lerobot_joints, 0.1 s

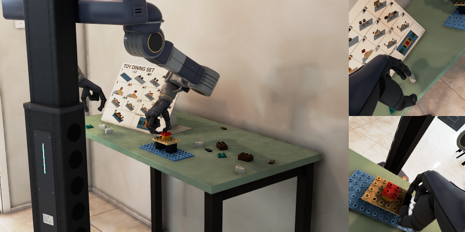R joints 12 58 -84 61 91 -102 -107, 380 -55 824, -6 -16 -99, -95 32 0, 16, tips 17 25 107, 17 67 108, 6 44 66, -10 41 59, -21 41 53. L joints 36 7 0 113 36 -103 -57, 381 290 886, 0 0 -100, -82 57 0, 41, tips 15 -18 124, 24 -75 126, 7 -75 126, -10 -40 66, -21 -39 60. Torso joints 607. Base. Camera -1294 -1235 1413, 81 54 -24, 55 -83 -1
{"right_j1.pos": 12.3, "right_j2.pos": 58.5, "right_j3.pos": -84.1, "right_j4.pos": 61.5, "right_j5.pos": 91.0, "right_j6.pos": -101.6, "right_j7.pos": -107.3, "right_grip.pos": 16, "right_thumb_x.pos": 16.9, "right_thumb_y.pos": 24.8, "right_thumb_z.pos": 106.6, "right_index_x.pos": 17.2, "right_index_y.pos": 67.1, "right_index_z.pos": 108.1, "right_middle_x.pos": 6.4, "right_middle_y.pos": 43.7, "right_middle_z.pos": 66.3, "right_ring_x.pos": -10.1, "right_ring_y.pos": 41.5, "right_ring_z.pos": 58.9, "right_little_x.pos": -21.3, "right_little_y.pos": 40.7, "right_little_z.pos": 53.4, "left_j1.pos": 36.3, "left_j2.pos": 6.9, "left_j3.pos": -0.1, "left_j4.pos": 113.1, "left_j5.pos": 35.9, "left_j6.pos": -103.2, "left_j7.pos": -57.2, "left_grip.pos": 43, "left_thumb_x.pos": 14.6, "left_thumb_y.pos": -18.4, "left_thumb_z.pos": 124.4, "left_index_x.pos": 23.6, "left_index_y.pos": -74.5, "left_index_z.pos": 125.6, "left_middle_x.pos": 6.7, "left_middle_y.pos": -74.7, "left_middle_z.pos": 125.7, "left_ring_x.pos": -9.8, "left_ring_y.pos": -40.0, "left_ring_z.pos": 66.3, "left_little_x.pos": -21.2, "left_little_y.pos": -38.9, "left_little_z.pos": 59.8, "t1.pos": 606.7, "forward.pos": 0.0, "left.pos": 0.0, "turn_left.pos": 0.0}

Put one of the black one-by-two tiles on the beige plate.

{"right_j1.pos": 11.5, "right_j2.pos": 58.1, "right_j3.pos": -84.4, "right_j4.pos": 60.9, "right_j5.pos": 90.5, "right_j6.pos": -101.5, "right_j7.pos": -108.5, "right_grip.pos": 12, "right_thumb_x.pos": 16.4, "right_thumb_y.pos": 26.6, "right_thumb_z.pos": 105.1, "right_index_x.pos": 18.3, "right_index_y.pos": 63.6, "right_index_z.pos": 106.7, "right_middle_x.pos": 6.4, "right_middle_y.pos": 43.7, "right_middle_z.pos": 66.2, "right_ring_x.pos": -10.2, "right_ring_y.pos": 41.7, "right_ring_z.pos": 58.7, "right_little_x.pos": -21.1, "right_little_y.pos": 40.6, "right_little_z.pos": 53.7, "left_j1.pos": 36.3, "left_j2.pos": 6.9, "left_j3.pos": -0.1, "left_j4.pos": 113.1, "left_j5.pos": 35.9, "left_j6.pos": -103.2, "left_j7.pos": -57.2, "left_grip.pos": 43, "left_thumb_x.pos": 14.6, "left_thumb_y.pos": -18.6, "left_thumb_z.pos": 124.4, "left_index_x.pos": 23.0, "left_index_y.pos": -75.0, "left_index_z.pos": 125.5, "left_middle_x.pos": 6.6, "left_middle_y.pos": -75.1, "left_middle_z.pos": 125.6, "left_ring_x.pos": -9.8, "left_ring_y.pos": -40.0, "left_ring_z.pos": 66.0, "left_little_x.pos": -21.4, "left_little_y.pos": -39.3, "left_little_z.pos": 59.5, "t1.pos": 606.7, "forward.pos": -0.1, "left.pos": 0.0, "turn_left.pos": 0.0}
